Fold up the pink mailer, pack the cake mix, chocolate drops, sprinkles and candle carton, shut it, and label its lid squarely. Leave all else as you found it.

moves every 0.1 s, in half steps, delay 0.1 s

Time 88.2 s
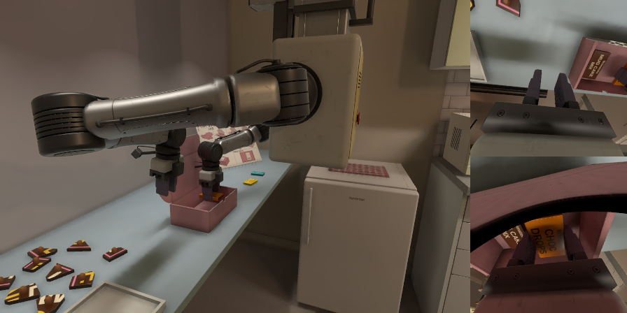C514 R478613508501600500541500591049e536552563 L449579448488599506540500591026e430518369

R500548500500500500512
R500524502
hold
hold
hold
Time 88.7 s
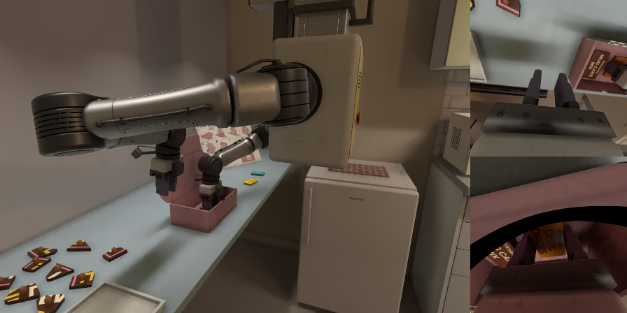C514 R478622508501600500541500591054e536555562 L449579448488599506541500591026e430518369

hold
hold
hold
R500462500
R500422500e492464521
R498398502
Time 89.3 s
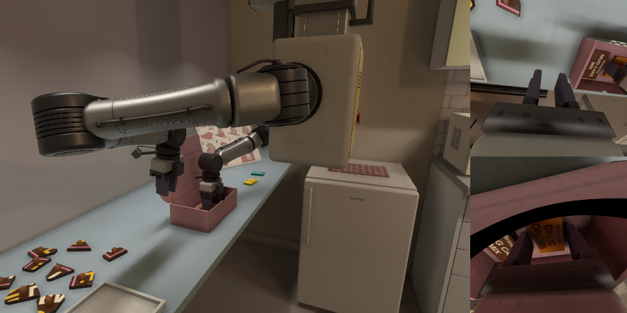C514 R478614509500600500541500591061e536552564 L449579448488599506540499591026e430518369

R503398507
R518428538
R536466573500498500500
R547494593
R550506598500498500500
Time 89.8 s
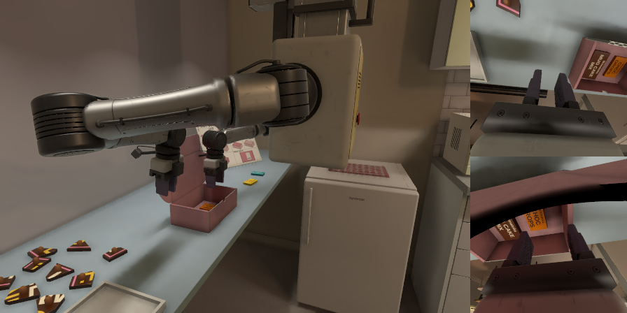C514 R484598522500600500540500592061e547541573 L449579448488599506541499591026e430518369

R547512602e586464533
R547512604500498500500e582458529
R547512602
R549512600500498500500
R549512600
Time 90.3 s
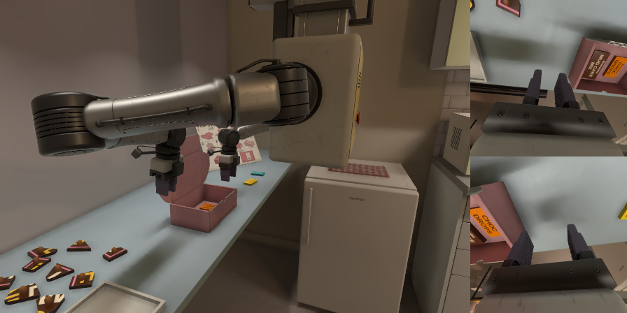C514 R497601549500600499538501592061e569531580 L449579448488599506541499591026e430518369

R549512602502498500500
R547512602
R547512600500498498500
R549512600
R547510602500498500500
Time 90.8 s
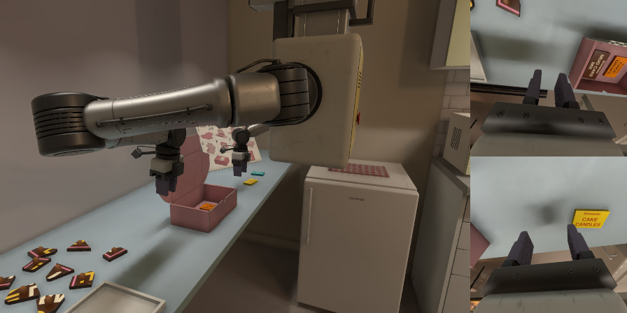C514 R511605576501600500537500593061e585524581 L449579448488599506541499591026e430518369

R549512600
R549512600502498500500
R547510602502498500500
R547510602500498500500
R547512600500498500500
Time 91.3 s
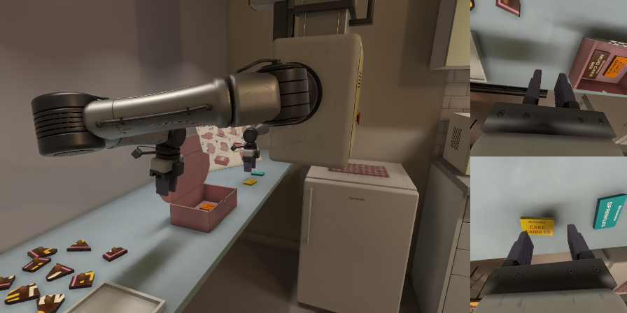C514 R524608604500600500535500594061e591521581 L449579448488599506541499591026e430518369

R547512600e496498501
R545510591502498500500
R537508578502498500500
R523506545
R505502515
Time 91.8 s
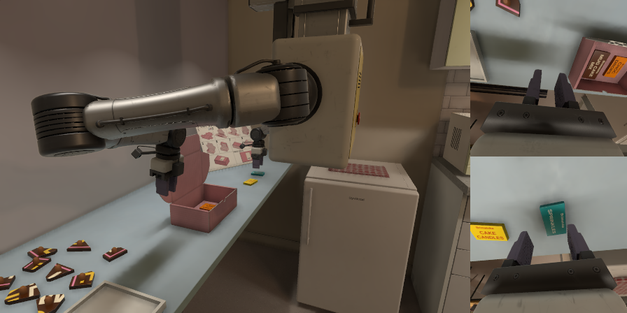C514 R535610625500600500534500594061e589522581 L449579448488599506541499591026e430518369

hold
hold
R498526502
R497550506
R498558502
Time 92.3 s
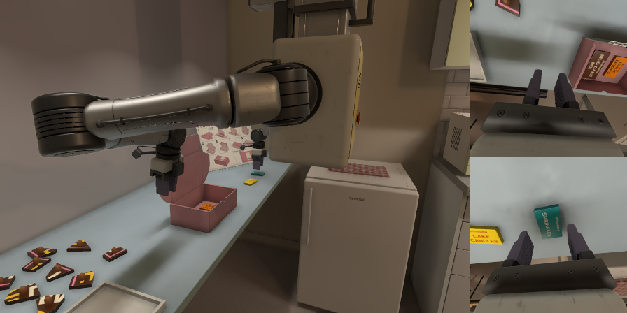C514 R534615626500600500534500594061e586525581 L449579448488599506541500591026e430518369

R500548502
R502528502
R500510500
hold
R500500500500500500481
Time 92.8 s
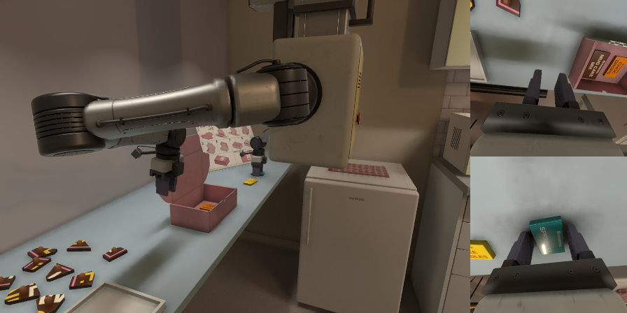C514 R534622626500600500534500594061e583529580 L449579448488599506541500591026e430518369

hold
hold
hold
hold
hold
hold
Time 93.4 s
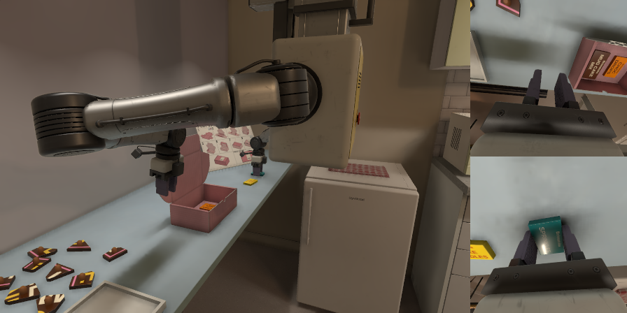C514 R534622626500600500534500594045e583529580 L449579448488599506540499591026e430518369

hold
R500494498500500500497
R497466493
R491436484
R477438455
R463460420
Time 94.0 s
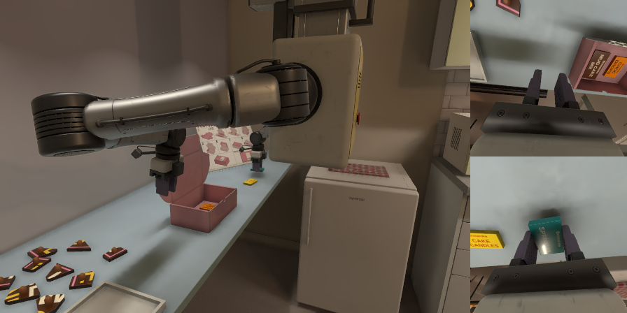C514 R532612622500600501534499594044e589523581 L449579448488599506541499591026e430518369

R454478403498502500500
R454482403
R454482403
R454482401500502500500e491494503
R453484400
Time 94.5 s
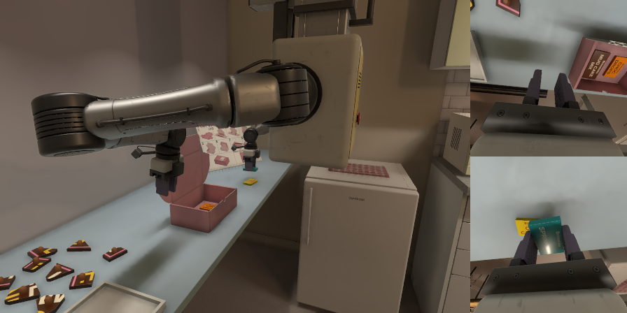C514 R521607598500600500535500594044e590521581 L449579448488599506540500591026e430518369

R452482402
R454484401498502500500
R454484401
R454484403
R454482403500502500500
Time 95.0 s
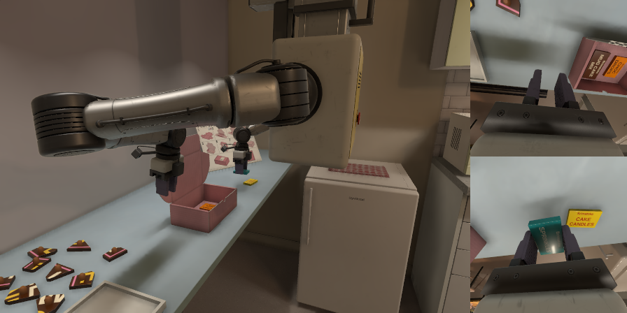C514 R507602568500600500536500593044e581525582 L449579448488599506540500591026e430518369

R454482403
R453482400e436522497
R452484402498502500500
R454482403
R456484401
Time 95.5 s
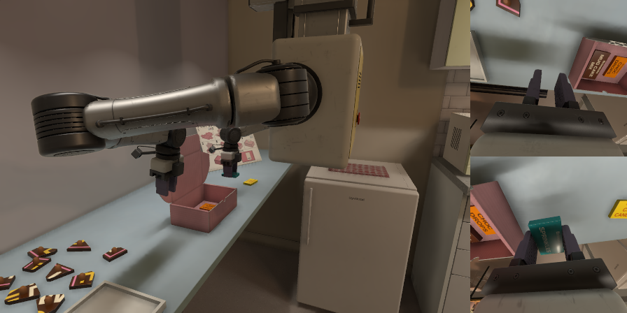C514 R494597542500600500538500592044e564532580 L449579448488599506540500591026e430518369

R454486401500502500500
R452492402
R452496402e411530464
R453500400e410530458
R454504401500502502500e411530450
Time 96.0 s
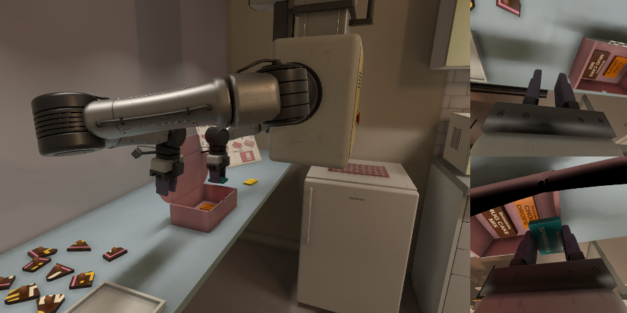C514 R481595515500600500539500592044e540541571 L449579448488599506540500591026e430518369

R454508401
R454510403498502500500
R457510409
R465508423
R479504456
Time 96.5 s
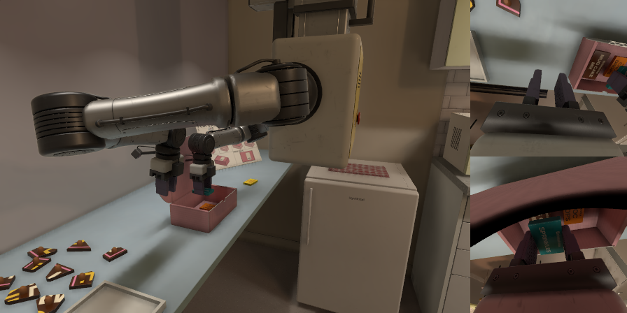C514 R470597490500600500540500591044e520549555 L449579448488599506540500591026e430518369

hold
hold
hold
R500530500
R500560500
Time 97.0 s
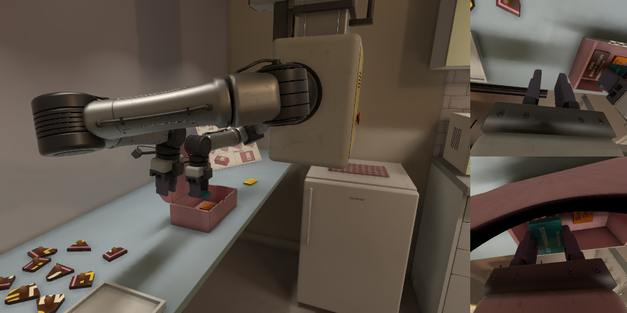C514 R469600489500600500540500591044e519551553 L449579448488599506540499591026e430518369

R502574498e508526487
R500570500e506522489
R500558502
R500540500502500500512
R500520500
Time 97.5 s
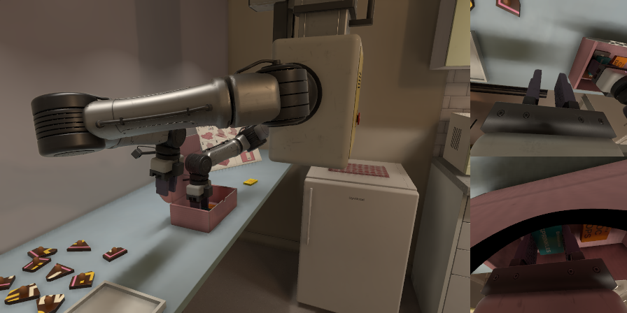C514 R469617489500600500540500591044e521557550 L449579448488599506541499591026e430518369

hold
hold
hold
hold
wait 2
R500464500
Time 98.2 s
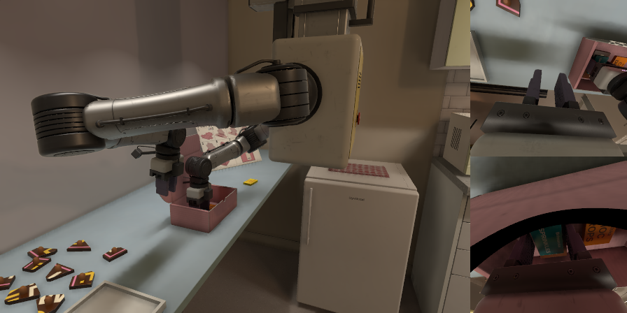C514 R469617489500600500540499591056e521557550 L449579448488599506541499591026e430518369

R502426500500500500505
R503406507
R507410517500496500500
R524442547500482500500e524456549
R539476576500468500500
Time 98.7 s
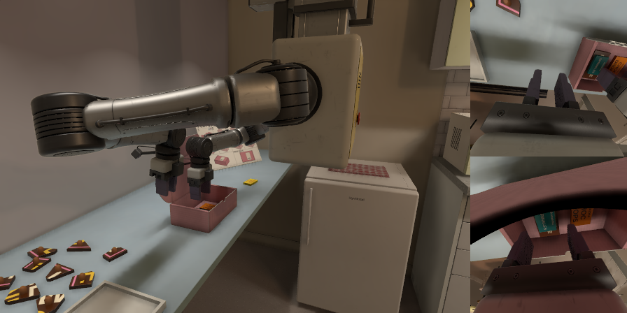C514 R471597493499600500535500594061e522548558 L448579448488599506540500591026e430518369

R551496594500462498500
R550498596500462498500
R548500596500464500500
R550500596500464500500
R550500596500462498500
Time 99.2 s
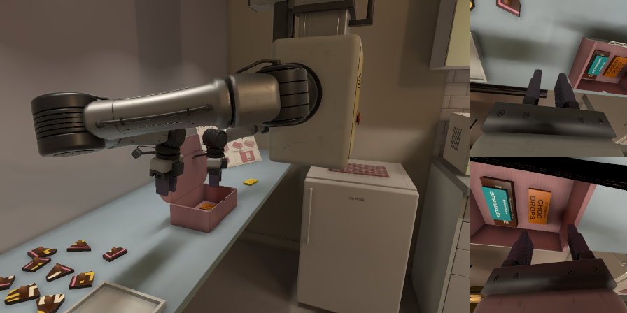C514 R485596519500600500501500600061e544538574 L449579448488599506541499591026e430518368

R550502596500462498500e588454540
R549506594500462500500
R549508594500462500500
R549514592500464500500
R549518594500464500500
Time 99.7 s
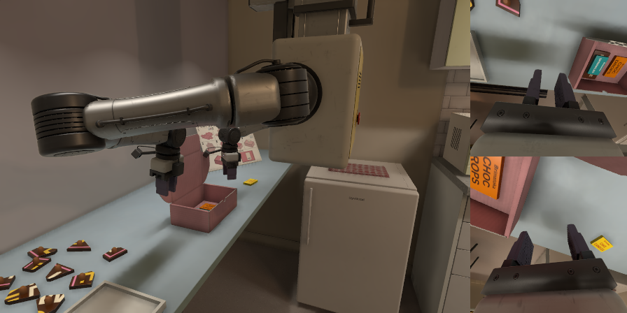C514 R498598544500600500466500594061e567528581 L449579448488599506541499591026e430518369

R549522594500462500500
R549524594500462500500
R549526592500462500500
R547526591500462500500
R549526592502462500500
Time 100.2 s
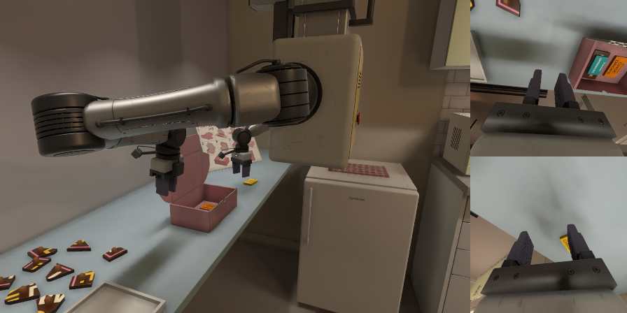C514 R512605570500600499436501577061e584522582 L449579448488599506541499591026e430518369

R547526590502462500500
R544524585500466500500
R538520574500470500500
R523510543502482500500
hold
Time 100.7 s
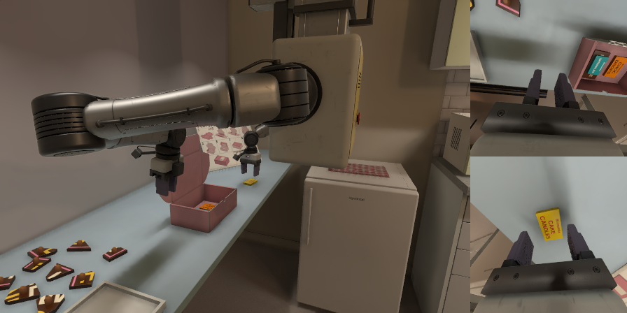C514 R522610589500600500417500556061e590520581 L449579448488599506541499591026e430518369

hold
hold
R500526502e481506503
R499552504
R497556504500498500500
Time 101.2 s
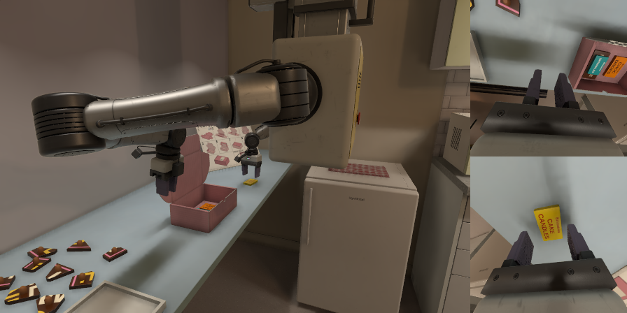C514 R522615590500600500417500556061e588521581 L449579448488599506541500591026e430518369

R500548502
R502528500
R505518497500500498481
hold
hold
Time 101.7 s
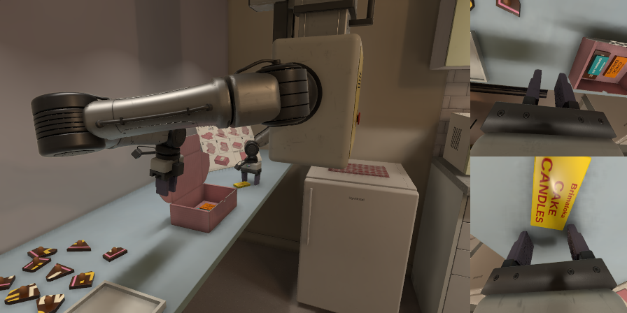C514 R522623590500600500417500555061e585524581 L449579448488599506541500591026e430518369

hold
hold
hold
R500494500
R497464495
